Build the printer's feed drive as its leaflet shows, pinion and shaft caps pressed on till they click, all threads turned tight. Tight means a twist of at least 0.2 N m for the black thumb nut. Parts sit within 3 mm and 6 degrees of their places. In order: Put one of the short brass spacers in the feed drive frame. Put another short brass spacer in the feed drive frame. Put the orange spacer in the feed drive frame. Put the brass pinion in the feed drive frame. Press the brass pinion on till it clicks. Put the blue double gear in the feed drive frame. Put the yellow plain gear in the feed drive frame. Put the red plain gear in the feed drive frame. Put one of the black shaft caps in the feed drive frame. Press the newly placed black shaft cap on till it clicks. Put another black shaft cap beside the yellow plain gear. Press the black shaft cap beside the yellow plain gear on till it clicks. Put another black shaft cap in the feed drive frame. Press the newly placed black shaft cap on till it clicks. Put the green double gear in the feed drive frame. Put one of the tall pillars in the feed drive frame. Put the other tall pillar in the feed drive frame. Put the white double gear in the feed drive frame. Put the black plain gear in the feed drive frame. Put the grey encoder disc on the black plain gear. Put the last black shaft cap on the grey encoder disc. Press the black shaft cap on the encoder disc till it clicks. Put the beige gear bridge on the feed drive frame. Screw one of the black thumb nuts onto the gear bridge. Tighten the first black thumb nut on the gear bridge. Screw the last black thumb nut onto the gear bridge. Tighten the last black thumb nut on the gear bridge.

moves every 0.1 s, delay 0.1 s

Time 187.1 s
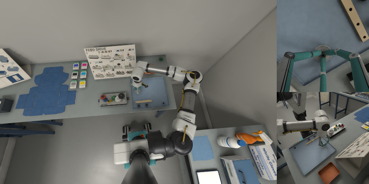C569 R500743352500600500415500448011t500489699i510506699m490507699e586656334

R498477498
R496463497
R489454493
R478449488
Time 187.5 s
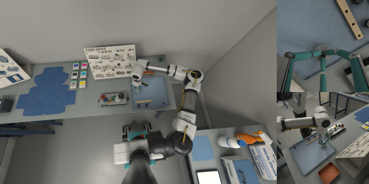C569 R499734352500600500415500448011t500489699i510506699m490507699e586652334

R465455482
R453465476
R446478472e452488512
R442490470e447491511
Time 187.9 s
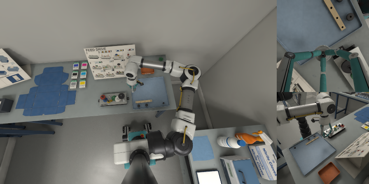C569 R486721345500600500415500448011t500489699i510506699m490507699e574646338

R444497470
R449502473
R459505478
R471508484
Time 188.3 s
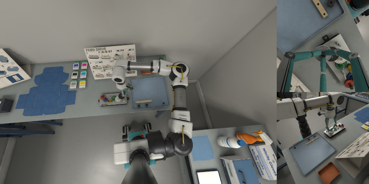C569 R470721337500600500415500448011t500489699i510506699m490507699e558644340

R482507490
hold
hold
hold
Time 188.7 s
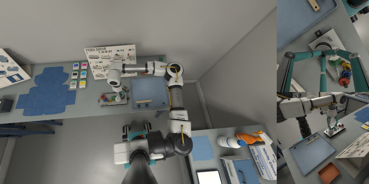C569 R466723334500600500415500448011t500489699i510506699m490507699e554646340

hold
R499501499
R498503499
R498505499
R498506499
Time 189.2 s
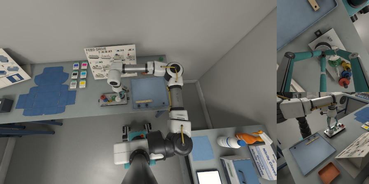C569 R465724334500600500415500448011t500489699i510506699m490507699e554646340

R499506499
R499506499
R499506499
R499506499
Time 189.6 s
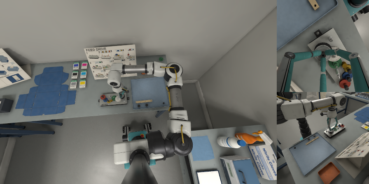C569 R465727334500600500415500448011t500489699i510506699m490507699e554647340

R499506499
R499506499
R499506499
R499506499
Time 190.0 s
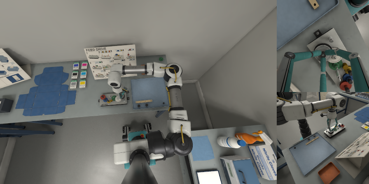C569 R465729334500600500415500448011t500489699i510506699m490507699e553649341

R499506499
R499506499
R499505499
R499499499
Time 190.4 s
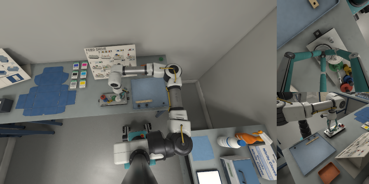C569 R465730334500600500415500448011t500489699i511506699m490507699e553650341

hold
hold
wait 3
Rt500510497m512491495
Rt500505499i493496498m506496498
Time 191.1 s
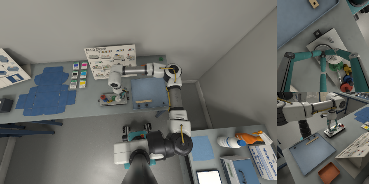C569 R465730334500600500415500448011t500489699i510506699m490507699e553649341

R499498499t500500499i501500500m500501500
R499497499t500499500i501501500m499501500
R499495499t500499500i501501500m499501500
R499488499t500498500i501501500m498501500
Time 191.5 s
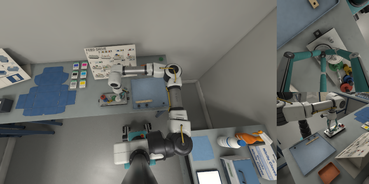C569 R465730334500600500415500448014t500487699i512507700m489508700e553649341

R502481499500499500500t500497500i503501500m497501500
R516477497500498500500t500494500i505502500m495502500
R532477494500495500500i504502500
R550482491500491500500
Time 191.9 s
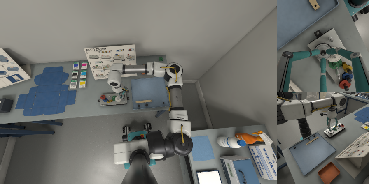C569 R468725334500600500416500446023t500482699i516509700m485510700e558646340

R562488490500487500500m499500500
R568494489500483499500
R570497489500480499500
R570498489500478499500
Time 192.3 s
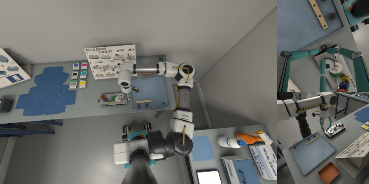C569 R487721331499600500424500435026t500480699i517510700m483510700e579645336

R570499489500477499500
R570499488500477499500e573502465
R570499488500476499500e571501459
R570499488500476499500
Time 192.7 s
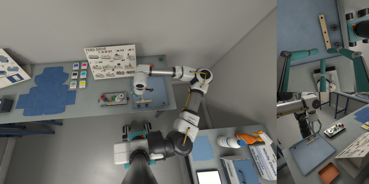C569 R510721328499600501444500417026t500480699i517510700m483510700e602646326

R570499488500476499500
R570501488499477499500
R569502489499478499500
R568508489500480499500
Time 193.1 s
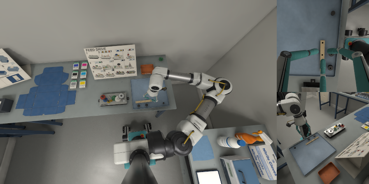C569 R533721325499600500468500405026t500480699i517510700m483510700e623648308

R565515490500482499500
R555526491500486499500
R541532492500490499500
R524532495
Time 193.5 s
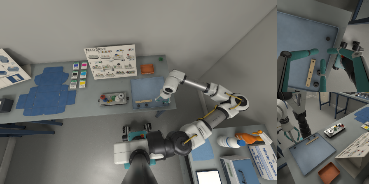C569 R553727322499600500486500401026t500480699i517510700m483510700e636653288

R512526497
R504516499
hold
hold
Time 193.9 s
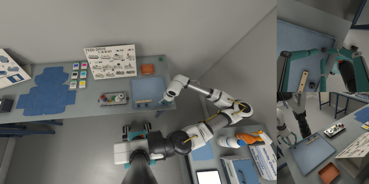C569 R558735322500600500489500401026t500480699i517510700m483510700e638654285

R499500499
hold
hold
R499504498
R499509498
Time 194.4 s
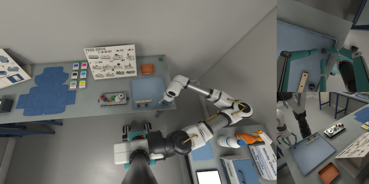C569 R558736322500600500489500401026t500480699i517510700m483510700e638655285

R499514498
R499516499
R499516499
R499513499e499500500
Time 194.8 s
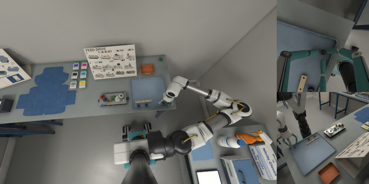C569 R558741322500600500489500401026t500480699i517510700m483510700e638656285

hold
R499502499
hold
hold
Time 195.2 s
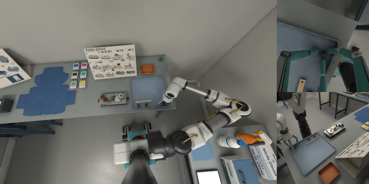C569 R558743321500600500489500401026t500480699i517510700m483510700e638656286

R499499499
hold
Rt500505500i495497500m505497500
hold
Rt500505500i495497500
Rt500505500i495497500m505497500
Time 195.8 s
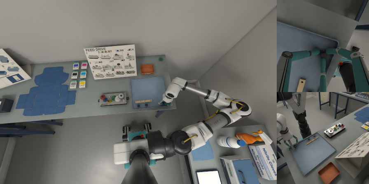C569 R558743321500600500489500401017t500485699i513507700m488507700e638656286

Rt500505500i495497500
Rt500505500i499500500m501499500
Rt500503498i494497497m505497497
Rt500507497i489494495m511493495
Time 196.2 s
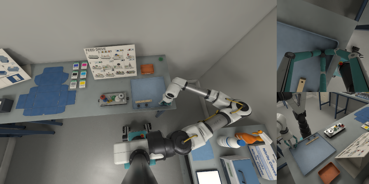C569 R558743321500600500489500401012t500488700i511506700m489507700e638655286

R499495499t500507497i488493495m512493495
R499486499i489494496
R496472499
R492459500
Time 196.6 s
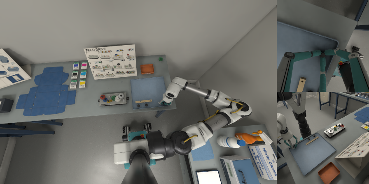C569 R558741321500600500489500401010t500488699i510506699m490506699e638655285

R480451501i490494496
R465451504
R450459506e469484551
R438470508
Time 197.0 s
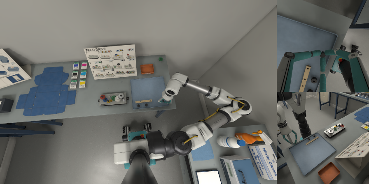C569 R551727323500600501489501401010t500488699i510505699m490506699e632651295

R431482509
R428491508
R427496509
R427498508e438495551
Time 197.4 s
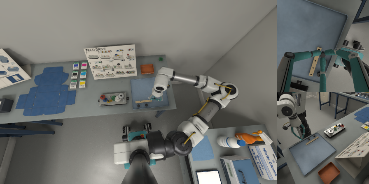C569 R530721326501600500489500401010t500488699i510505699m490506699e614647317

R427498508e436495545
R427499508e432496540
R426499509e431499535
R426499509e432499529
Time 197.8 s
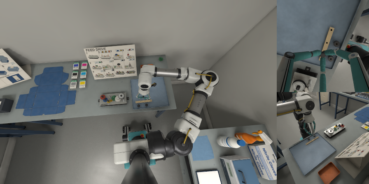C569 R506721329501600500489500401010t500488699i510505699m490506699e591646332

R427499509e432498523
R427500509
R431502508
R436503508
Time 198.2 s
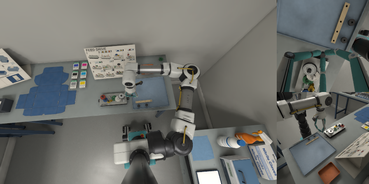C569 R483721332501600500489500401010t500488699i510505699m490506699e568645339

R448505506
R462506504
R477507502
R488504500
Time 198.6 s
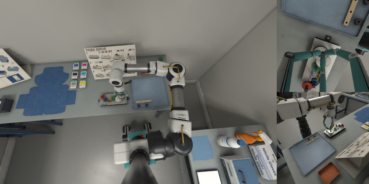C569 R467723334501600500489500401010t500488699i510505699m490506699e555647341

hold
hold
R499499499
hold
Rt500508497i490494496m511495496
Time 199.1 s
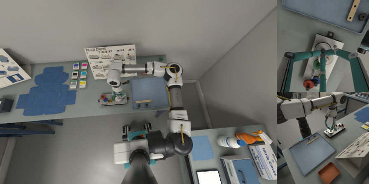C569 R465724335500600500489500401010t500488699i510505699m490506699e554647341

R500501499
R499504498
R499506498
R499506498
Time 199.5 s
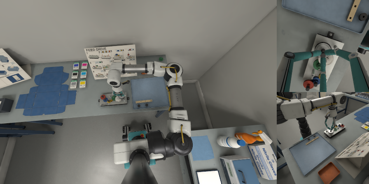C569 R465725335500600500489500401010t500489699i510506699m490507699e554648341

R499506499
R499506499
R499506499
R499506499
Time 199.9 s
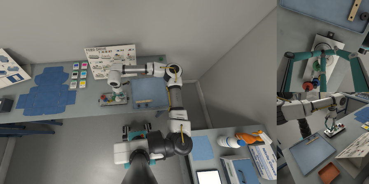C569 R465727335500600500489500401010t500489699i510506699m490507699e553649341

hold
hold
hold
Rt500503499i495497498m505497498
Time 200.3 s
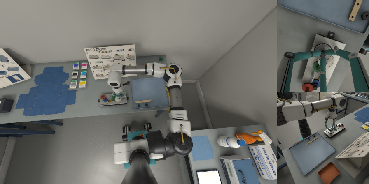C569 R465728335500600500489500401010t500489699i510505699m490507699e553649341

R500500499t500499500i499500500m500500501
R500499499i501500500m499500500
R500497499t500499500i501501500m499501500
R500493499t500498500i502501500m498501499
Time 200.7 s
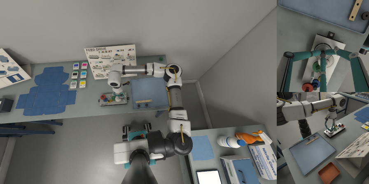C569 R465728335500600500489500401014t500487699i512506700m489507700e554649341

R499489498t500497500i502501500m498501500
R499488498t500495500i504503500m496502500
R499488499m496502500
hold
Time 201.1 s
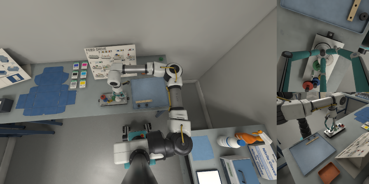C569 R465725334500600500489500401023t500482699i516509700m485509699e554648341

Rt500499501i501501500
hold
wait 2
Rt500504500i497498500m501498500
Rt500506500i495497500m503497500
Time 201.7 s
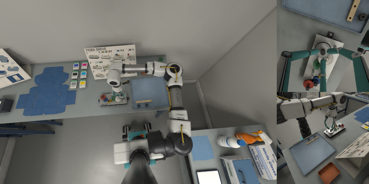C569 R465724335500600500489500401025t500481700i516510700m484510699e554647341

Rt500506500
Rt500506500i495497500m504498501
Rt500506500i495497500m504498501
Rt500506500i495497500m504498500
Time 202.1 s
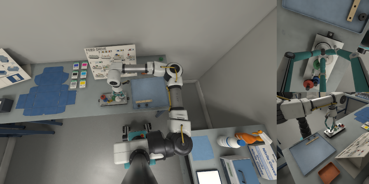C569 R465724335500600500489500401011t500490700i510506700m488507700e554647341

Rt500506500i495497500m506497500
Rt500505500i495497500m506497500
Ri496497500m505497500
R499501499t500503499i497498499m503498499
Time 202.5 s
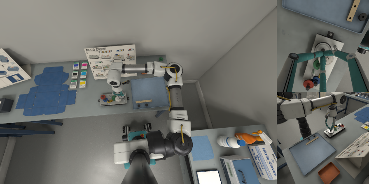C569 R465724335500600500489500401000t500495700i506504700m493504700e554647341

R499503499t500507497i493495497m507496497
R499505499
R499506499i493495497
R499507499
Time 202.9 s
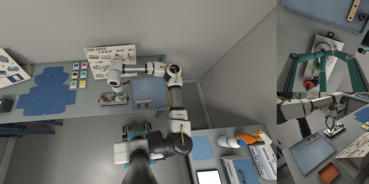C569 R465725335500600500489500401000t500496700i505504700m494504700e554648341

R499510500
R499512500t500511496i486491494m513492494
R499514500t500517493i479487490m521488490
R499516500t500518492i478486489m522487489
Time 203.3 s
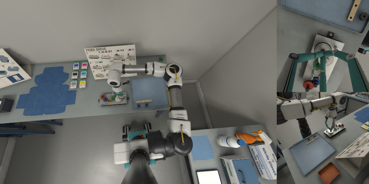C569 R465725335500600501489501401000t500497699i505504699m495504699e553648342

R499518499m521487490
R499518499
R499517499
R499512500
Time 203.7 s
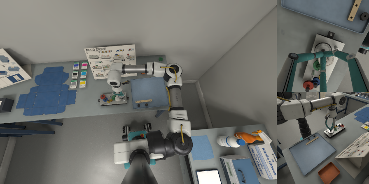C569 R464726336499600501489501401000t500497698i504503698m496503698e552649342

R499506499
R499500499
R499495499
R499494499
